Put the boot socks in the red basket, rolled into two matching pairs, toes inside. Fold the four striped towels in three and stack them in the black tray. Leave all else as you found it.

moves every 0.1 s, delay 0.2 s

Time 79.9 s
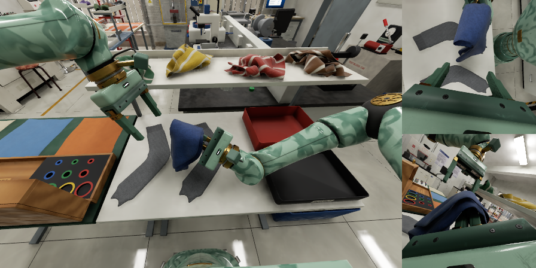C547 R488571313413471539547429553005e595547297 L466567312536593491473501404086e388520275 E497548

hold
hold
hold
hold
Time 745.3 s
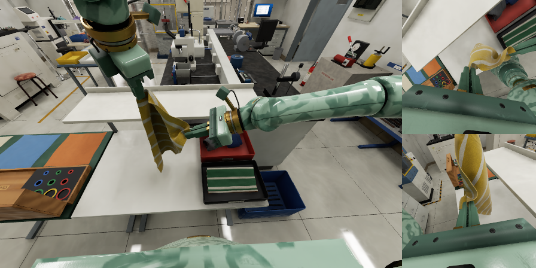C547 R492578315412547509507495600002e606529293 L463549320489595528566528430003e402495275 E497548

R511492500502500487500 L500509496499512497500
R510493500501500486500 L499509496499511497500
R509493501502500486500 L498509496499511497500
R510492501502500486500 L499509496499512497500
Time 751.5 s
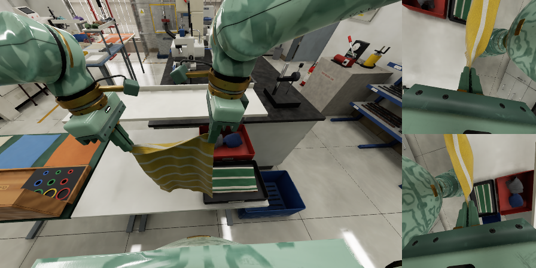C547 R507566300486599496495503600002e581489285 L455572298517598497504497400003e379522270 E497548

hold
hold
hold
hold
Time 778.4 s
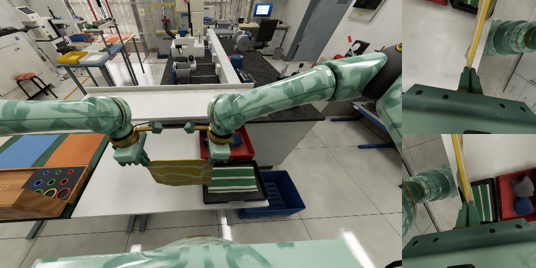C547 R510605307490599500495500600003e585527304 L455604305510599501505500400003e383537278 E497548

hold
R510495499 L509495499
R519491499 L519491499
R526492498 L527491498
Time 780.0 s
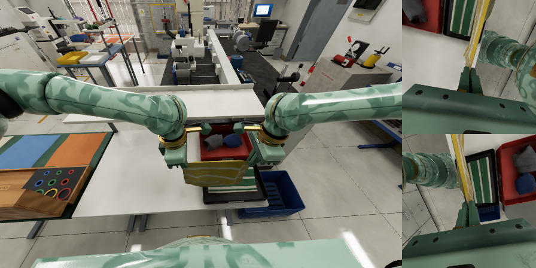C547 R544603304489599500495500600003e616529285 L489602301510600500505500400003e411532297 E497548

R519501497 L519500497
R518501497 L518500497
R518500497 L518501497
R518500497 L518501497
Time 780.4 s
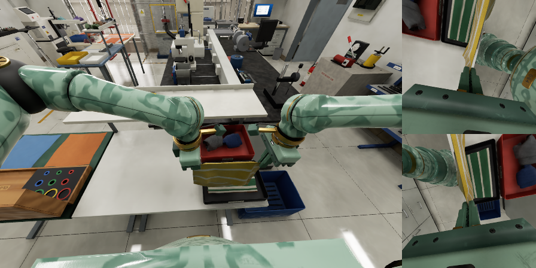C547 R553603303489599499495500600003e623531277 L497602300510600500505500400003e420532300 E497548

R518501497 L518501497
R518501497 L517500497
R517501497 L517501497
R514502497 L514503497
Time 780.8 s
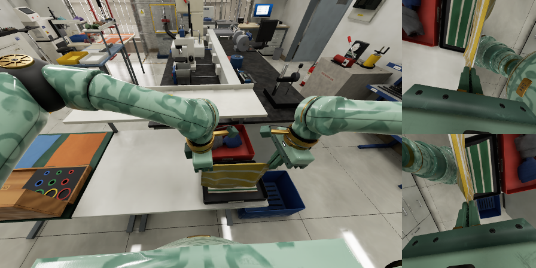C547 R561603301490599499495500600003e628533270 L505602299510600500505500400003e428532301 E497548

R512505497 L512505496
R509507498 L508507497
R507508498 L506508497
R505509498 L505509497
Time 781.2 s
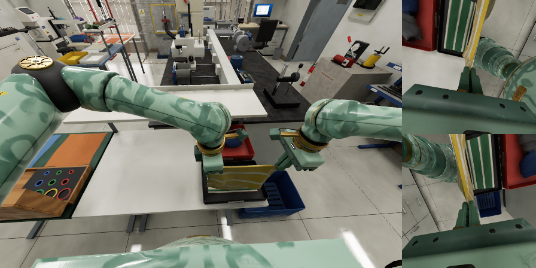C547 R567605300490599499495500600003e632535263 L511604298510600500505500400003e435533302 E497548

R504509497 L504509498
R503506498 L503506499
R502504499 L502503499
L501502499
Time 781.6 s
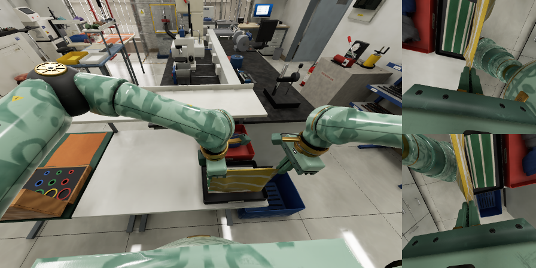C547 R569609299490599499495500600003e633537261 L513608297510600500505500400003e437535303 E497548

L500501499
hold
hold
hold
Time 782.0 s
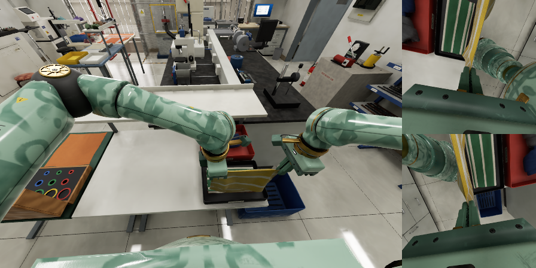C547 R569610299490599499495500600003e633538261 L514609297510599500505500400003e438536303 E497548

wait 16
R500501499 L499501499
R500503498 L500503498
R500506497 L500506497
R500508496 L500508496
R500509496 L500509496
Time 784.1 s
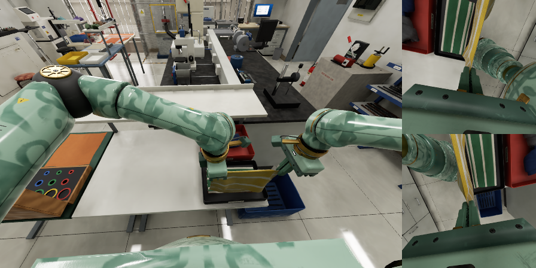C547 R569611299490599499495500600003e633538261 L514610296510599500505500400003e438536303 E497548

R500510496 L500510496
R500510498 L499510497
R500510499 L499510499
R500509500 L499510500
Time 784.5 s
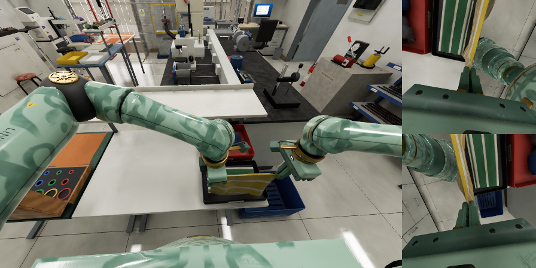C547 R569615298490599499495500600003e633540261 L514614295510600500505500400003e439540303 E497548

R500509500 L500510500
R500509501 L500509501
R500508502 L499507503
R499505506 L499505506
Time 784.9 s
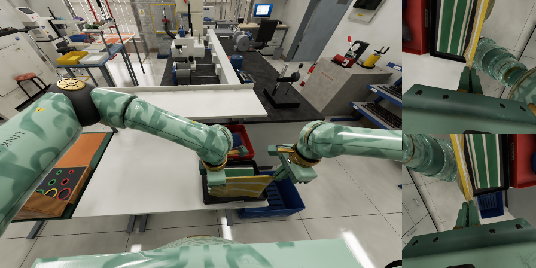C547 R569619298490599499495500600003e633541262 L514618295510599500505500400003e439542303 E497548

R499502509 L499503509
R499501511 L499501510
R499500511 L499500511
R499500511 L499500511
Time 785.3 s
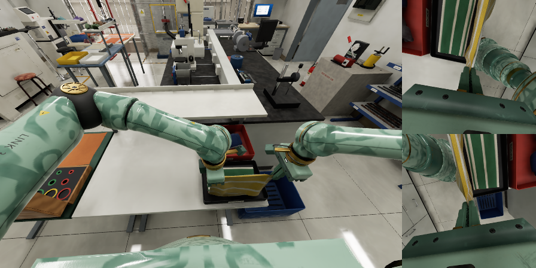C547 R569621301490600499495500600003e632541264 L513620298510599500505500400003e439544303 E497548

R499500511 L499501511
R499500511e496497508 L499501511
R500500511e497495507 L499500511
R500500511 L499499511
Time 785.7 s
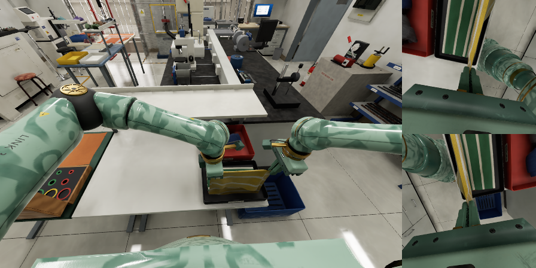C547 R569622305490600499495500600003e630541267 L513621303510599500505500400003e438545303 E497548

R499500511 L499499512
R499500511 L499500511
R499500511 L499501510
R499500510 L499500510
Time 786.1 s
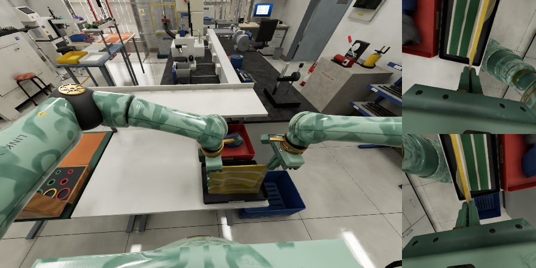C547 R569621310490599499495500600003e628539270 L513620307510599500505500400003e438545303 E497548

R500499509 L499500510
R500499508 L499500508
R500500507 L500500506
R499500505 L500499505
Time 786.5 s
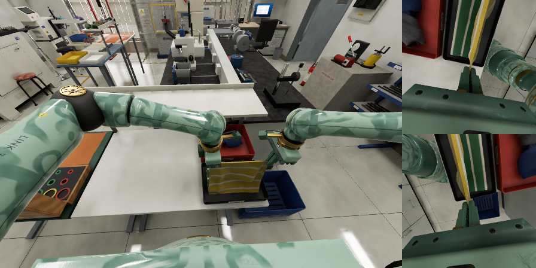C547 R568621314490599499495500600003e626539273 L513620312510599500505500400003e438546303 E497548

R500499503 L500499503
R500499501
hold
hold
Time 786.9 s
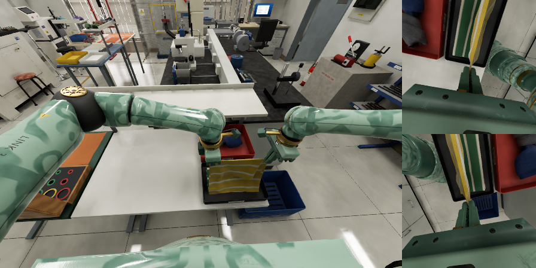C547 R568621316490600499495500600003e625539275 L513620314510599500505500400003e438546303 E497548

hold
hold
hold
hold
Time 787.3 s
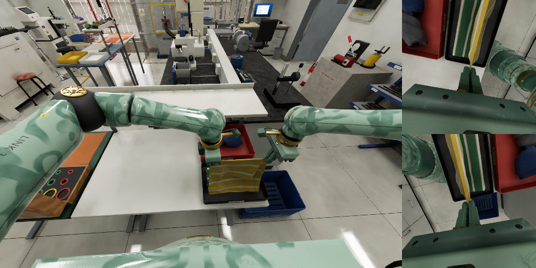C547 R568621316490600499495500600003e625539275 L513620314510599500505500400003e438546303 E497548

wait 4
R500500501 L499500501
R500501502 L499501502
R499502505 L499502505
R499502507 L499503507
R500503508 L499503508
R500505508 L500504508
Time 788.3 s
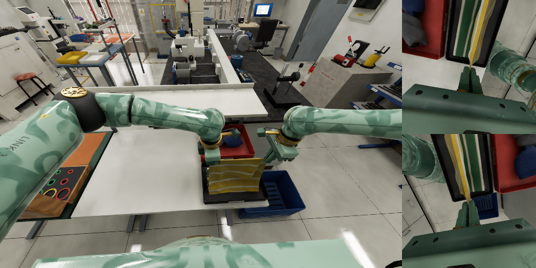C547 R568622318490600499495500600003e624539276 L512621315510599500505500400003e438547303 E497548

R500506508 L500506508
R499507508 L499507508
R499507509 L499508508
R499508509501500501500 L499508508
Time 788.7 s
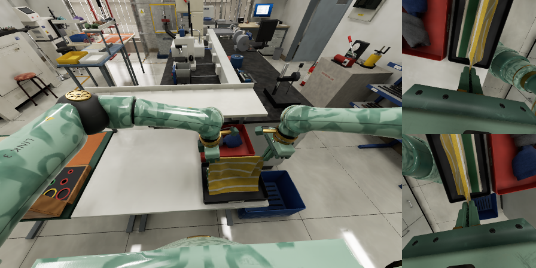C547 R568623321490600499495500600003e623540278 L512622318510599500505500400003e439548303 E497548

R499508508 L499508508
R500508507 L499508507
R500507506 L499508507
R499508506 L499508506
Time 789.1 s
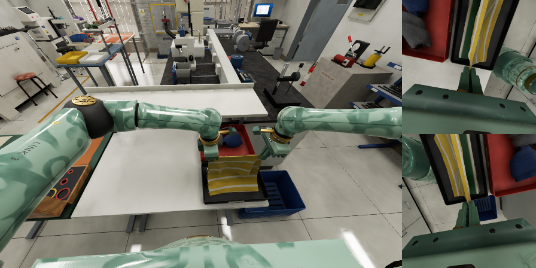C547 R568627325489599500495500600003e621542280 L512626322510599500505500400003e440551302 E497548

R499508506 L500508505
R500508505 L500508504
R500508504 L500508504
R500507504 L499508504
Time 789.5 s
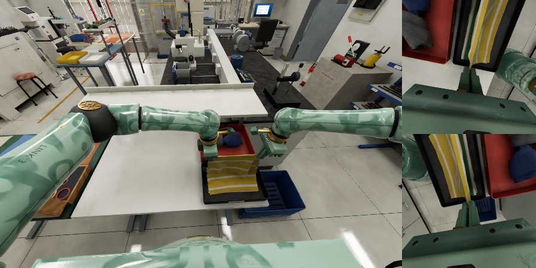C547 R568631328489599500495500600003e619543283 L512630325510599500505500400003e441554302 E497548

R500507504 L499508504
R500508504 L499508505
R499508504 L499507505
R499507505 L499507504
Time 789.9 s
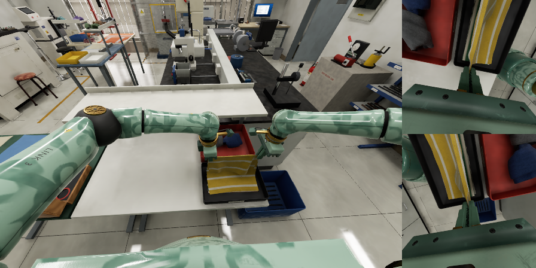C547 R568634330489599500495500600003e618545284 L512633327510599500505500400003e442557301 E497548

R500505503 L500505502
R500503502 L500503501
hold
L500500500
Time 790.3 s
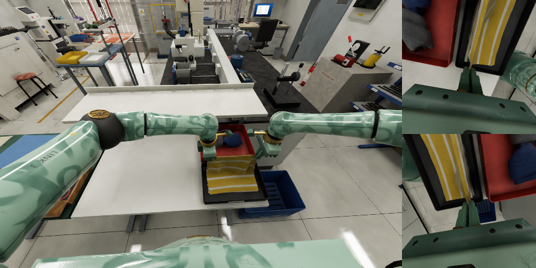C547 R568637331489599500495500600003e616547286 L512636329510599500505500400003e443559300 E497548

hold
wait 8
R500500500500500499500 L499500500500500501500
R500501501500500497500 L499501501500500502500
R500503502500500495500 L500503502500500504500
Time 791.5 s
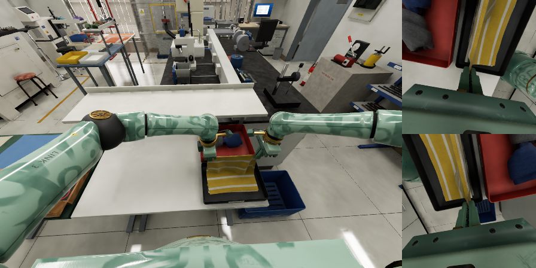C547 R568638332489599500495500600003e616547286 L512637329510599501505500400003e443559301 E497548

R500504503500500494500e490498509 L500504503500500506500
R500505503501500493500e489497510 L500505503500500507500
R500504503501500493500 L500504502500500507500
R500504501500500495500 L499503501500500506500
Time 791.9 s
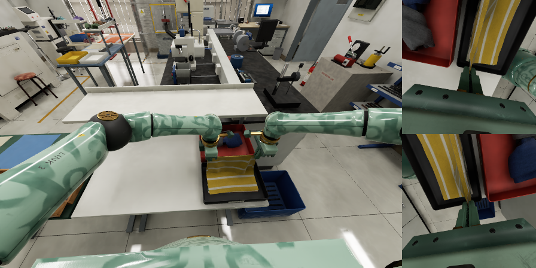C547 R568639333497600500495500600003e613547288 L512638330504600500505500400003e447560300 E497548

R500502501500500497500 L499501502500500504500
L500501501
hold
hold
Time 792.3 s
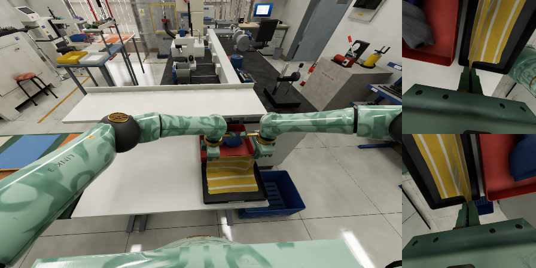C547 R567641334503600500495500600003e609547291 L512640331496600500505500400003e453560299 E497548

hold
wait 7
R499500500500500499500 L500500499
R499501500501500498500 L500501499
R500502500502500497500 L500503500501500499500
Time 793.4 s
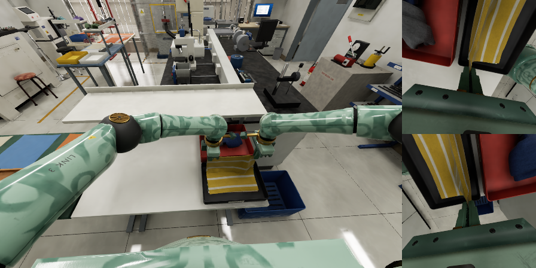C547 R567641334504600500495500600003e609547292 L512640331496600500505500400003e453560299 E497548

R500503500502500496500 L500503500502500499500
R500504500502500494500 L499504500502500499500
R499504500502500494500 L500504500502500499500
R499504499503500496500 L500505500503500499500
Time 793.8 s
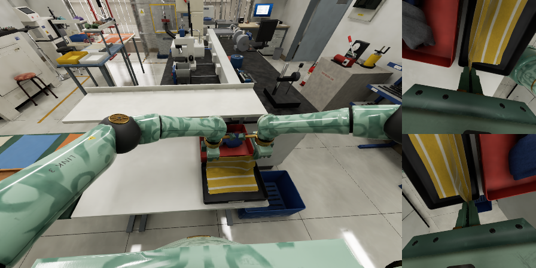C547 R568642334510599503495498600003e607547293 L512641331497600502505502400003e453561299 E497548

R500505498503500498500 L500504499504500499500
R501505497504500500500 L500504497504500499500
R500505497504500500500 L500504497504500500500
R500504497504500500500 L500505497504500500500
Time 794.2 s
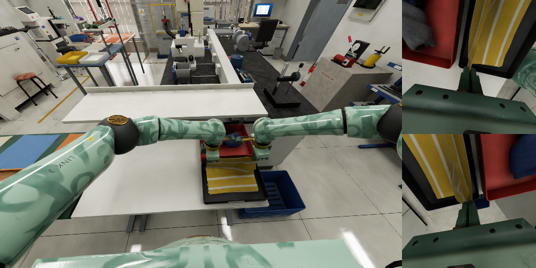C547 R567644334514599506494494600003e606548294 L512643331499600506505506400003e452562299 E497548

R499504497503500500500 L500504497503500499500
R500503498503500500500 L500503497502500499500
L500501498502500500500
R500500499 L500500499
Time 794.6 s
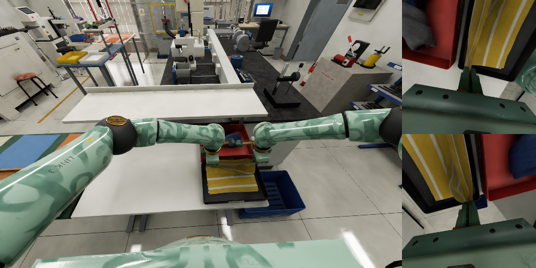C547 R567646333514598512494488599003e607549293 L512645330500599511505511401003e450562299 E497548

hold
hold
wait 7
R500499498501500501500 L500499499
R500499497 L500499497501500500500
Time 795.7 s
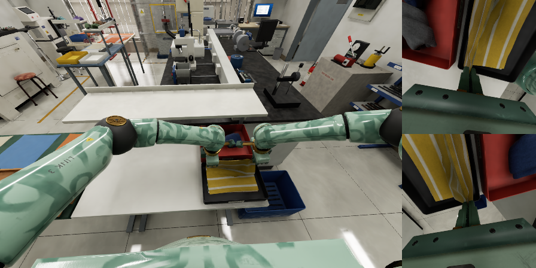C547 R567646332514598513494488599003e607549293 L512645330499599512505512401003e450562299 E497548

R501498495502500501500 L500498495502500500500
R500497493503499501500 L500497493503500500500
R500496492503499501500 L500497492503500500500
R501497491503500501500 L500497491503500500500
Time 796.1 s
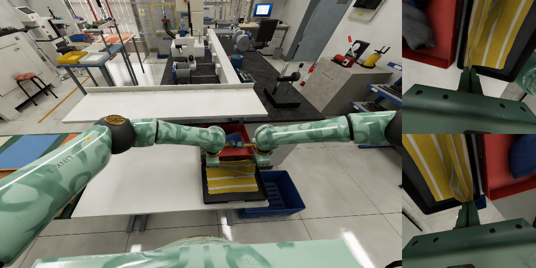C547 R568646331512598515494486599003e609549292 L512645328499599514505514401003e449562299 E497548

R501497491503500501500 L500496491503500500500
R501497491503500502500 L501496491503500500500
R500498491504499502500 L501498491504500501500
R500499490504499502500 L501499491505500501500
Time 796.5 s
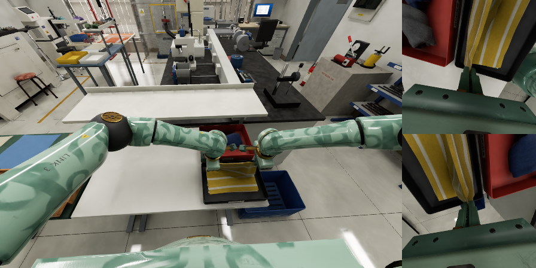C547 R568645328510598519494481598003e612549289 L512644325499598519505519402003e448560300 E497548

R500500490505500502500e511507488 L500500490505500500500
R501500491505500502500e511509487 L500500490505500500500
R501500491505500501500 L500501491505500500500e503496501
R501501491505500501500 L501500491505500500500
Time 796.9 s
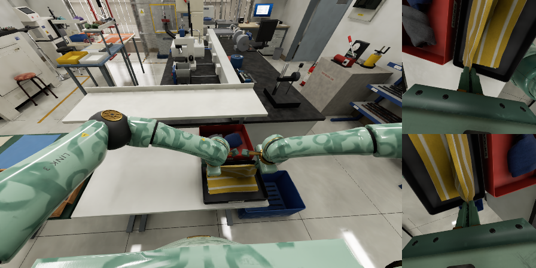C547 R568644323507596527494474596003e618551283 L512643320499596526505526404003e448559300 E497548

R500502491505500502500 L500501491505500501500
R500502491505499502500 L500501491505500501500
R500501493505499501500 L501502493504500500500
R500502493504500501500 L501502493504501500500
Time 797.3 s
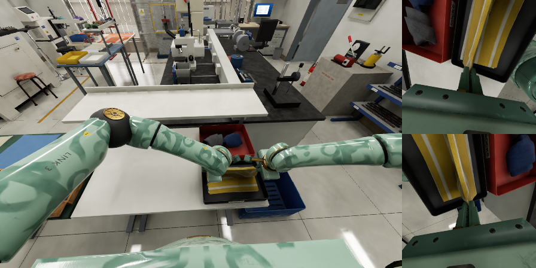C547 R568645320505594533494468594003e620552280 L512644317498594533505533406003e449557301 E497548

R500502494503500501500 L500503494504500500500
R500502494504500501500 L500503494504500500500
R500502494504500501500 L500502494503500500500
R500502494503500501500 L500501494503500501500
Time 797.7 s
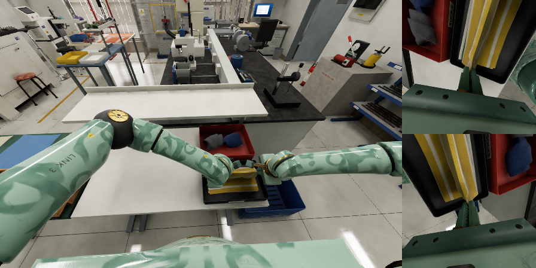C547 R568646317504592538494462592003e622554277 L513645314498592538505538408003e451558300 E497548

R500502496502500500500 L500501495
R500501498502500500500 L500501497502500500500
hold
R500500499
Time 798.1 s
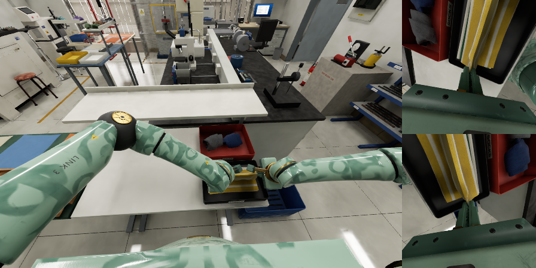C547 R568647315503591542495458591003e623556275 L513646312498591542504542409003e452559300 E497548

hold
hold
hold
hold
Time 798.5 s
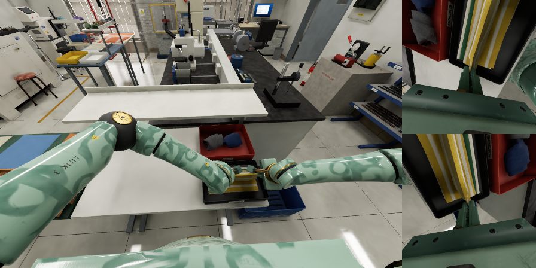C547 R568647315503590543495458590003e623556275 L513646312498591542504542410003e453559300 E497548

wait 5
R500500499 L500501499
R500502499501500500500 L500502499501500500500
R500504498502500501500 L500504498502500500500
R500505498503499501500 L500506498503500500500
R500507497503499502500 L500507497503500499500
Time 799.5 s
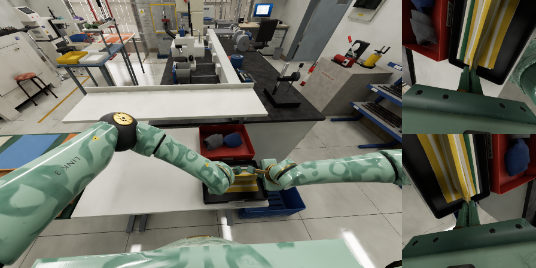C547 R568648315503590543495457590003e623557275 L513646312498590543504543410003e453559300 E497548

R500508497503500502500 L500507497503500499500e498512496
R500507498503500501500 L500507497503500500500e497515495
R499507498503500501500 L500507498503500500500e498515495
R500508497503499502500 L500508498504501500500
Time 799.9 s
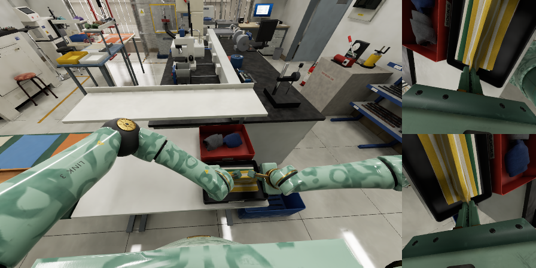C547 R568651314500588547495453588003e624559273 L513650311499588547505547412003e453563299 E497548

R500507498503499502500 L500508498504501499500
R501507498503500501500 L500508498503500499500
R500507499503500501500 L499507499503500499500e498512496
R500508499503500501500 L500507499503500500500e496516494
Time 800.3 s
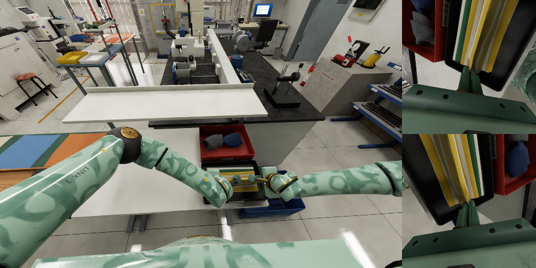C547 R568654313498586551495449586003e624562272 L513654310499586551504551414003e453568297 E497548

R499508499503500502500 L500508499503500500500e496516494
R500507499503500502500 L500508499503500500500
R500507500503499501500 L500507499503500499500
R500507499502499501500 L500506499503500499500e498508496
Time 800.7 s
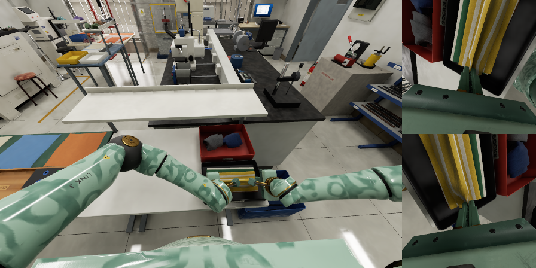C547 R568658313496584555496445584003e624564271 L513657310500584555505555416003e452574295 E497548

R500506499502500502500 L499506499e496511494
R500505500502500502500 L499506499502500499500e495512494
R500505500 L500505500e496510495
R500504500501500501500 L500504500e498507497
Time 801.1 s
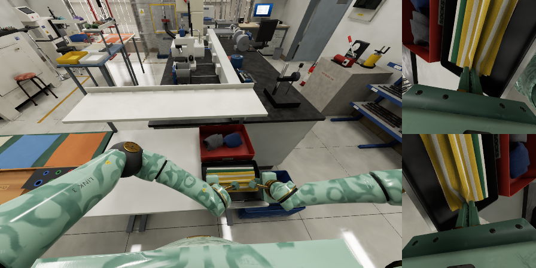C547 R568661313494582557497442582003e623567270 L513660310500582557505557418003e452578293 E497548

R500502500 L500502500501500500500
hold
hold
hold
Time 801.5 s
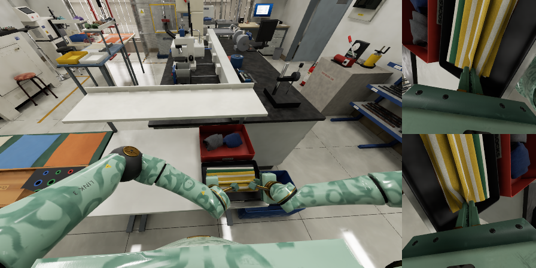C547 R568662313493581558498441581003e623568269 L513661310501581559506559419003e451581291 E497548

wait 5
R500499500 L499499500
R500497501 L499497501499500500500
R500494502498500499500 L499494502498500500500
R500492503497500499500 L500492503497500500500
R500491503497500499500 L500492504496500501500
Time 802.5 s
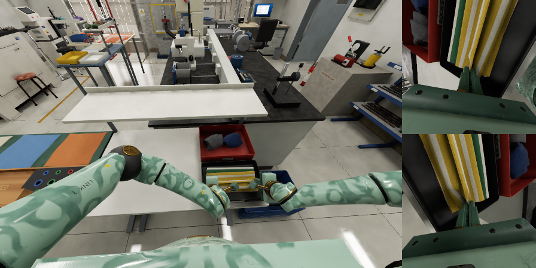C547 R568661313493581558498442581003e623567270 L513660310501581558506558419003e450581291 E497548

R500491503497500499500 L500491504496500501500
R500491504496500498500 L500490504496500500500
R500491504496500498500 L499491504496500500500
R499490505496500499500 L499491505497500500500
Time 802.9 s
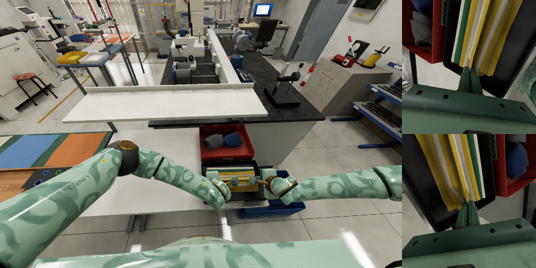C547 R568658315495584554497446584003e624564271 L513656312501584554505554416003e449577293 E497548

R500491506496500499500 L499491505496500500500
R500492506496501499500 L499492506495500501500
R499493507495501498500 L499493508495500501500
R499493508495500498500e495488512 L499494509495500500500
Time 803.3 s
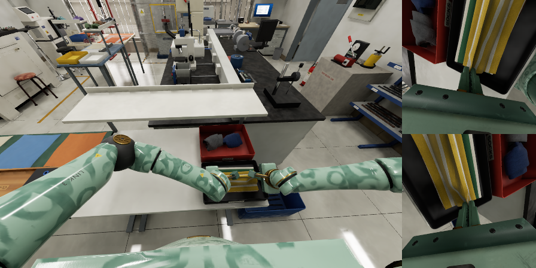C547 R568654317496587549496451587003e624561273 L512653314501587549505549413003e447574295 E497548

R499493509495500498500e495489511 L499493509495500500500
R500493508495500499500e495490509 L499493508494500500500
R500493508494500499500e495490509 L499493508494500500500
R499493508494500499500 L500494508495500500500
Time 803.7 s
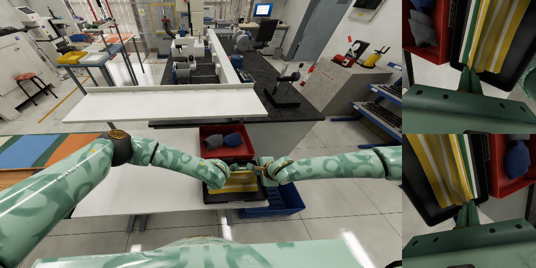C547 R568651321499591542495458591003e622557277 L512650318500591542504542409003e446571296 E497548

R499495508495500498500 L500495508495500500500
R500497507496500499500 L500496508496500500500
R500498507496500499500 L499498507496500500500
R500498507496500499500 L499499507496500500500
